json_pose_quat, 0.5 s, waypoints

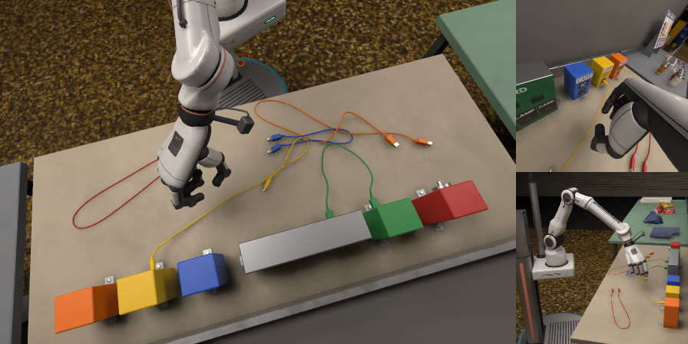R 609 -400 931, 27 6 -96, 9 -100 -4, 15, tips 24 41 155, 24 93 156, 9 62 105, -14 57 94, -31 56 85. Base. Camera 815 -380 1510, -29 16 -94, 60 80 -4
{"arm": {"position": [0.609, -0.400, 0.931], "rotation": [0.024, -0.990, -0.040, -0.135], "gripper": 0.015, "thumb": [0.024, 0.041, 0.155], "index": [0.024, 0.093, 0.156], "middle": [0.009, 0.062, 0.105], "ring": [-0.014, 0.057, 0.094], "little": [-0.031, 0.056, 0.085]}, "base": [0.000, 0.000, 0.000]}

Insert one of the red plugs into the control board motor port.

{"arm": {"position": [0.532, -0.419, 0.937], "rotation": [0.149, -0.947, -0.278, -0.060], "gripper": 0.014, "thumb": [0.024, 0.041, 0.154], "middle": [0.009, 0.062, 0.106], "little": [-0.030, 0.056, 0.084]}}
